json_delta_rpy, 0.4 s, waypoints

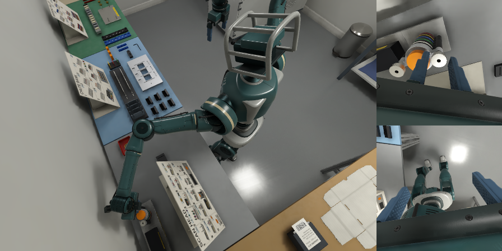R 324 -139 1352, 0 0 -100, 0 -100 0, 110. L 108 737 1028, 0 0 -100, 62 -78 0, 34. Base. Camera -145 578 2004, 32 -31 -90, -75 -66 -5

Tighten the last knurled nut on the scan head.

{"right": {"position": {"x": -0.1, "y": 0.2, "z": -0.2}}, "left": {"rotation": {"roll": 0.0, "pitch": 0.1, "yaw": 30.5}, "grip": 0.17}, "base": {"forward": -0.3, "left": -0.3, "turn_left": 0.0}}
